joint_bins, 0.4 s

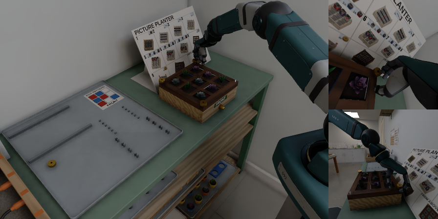R joints 92 71 50 22 -8, 42 -770 105, -9 -1 -100, 8 -100 0, 32, tips 15 24 124, 25 75 126, 6 68 125. Torso joints 701. Base. Camera 502 236 730, -20 -73 -65, -96 27 -1

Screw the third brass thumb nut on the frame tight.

120 148 88 147 128 76 128 128 128 127 127 128 128 129 129 128 128 128 128
